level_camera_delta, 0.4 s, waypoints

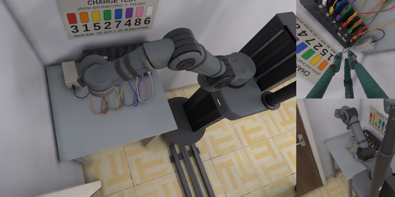R -118 699 449, -22 71 67, 21 70 -68, 22. Base. Camera 960, 16 91 39, 99 -17 0

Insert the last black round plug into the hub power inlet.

R502491493501500498499 B500500500
